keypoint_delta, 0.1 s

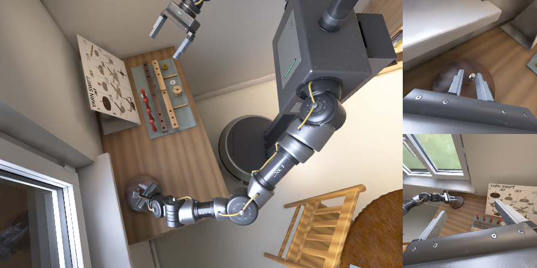R -107 624 566, -60 57 -56, -69 0 73, 110. L -252 1069 158, -64 66 39, 52 0 85, 28. Base. Camera 1142, 2 93 37, 100 -2 0

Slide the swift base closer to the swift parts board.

R500500500 L500500501500501498500500498 B500500500
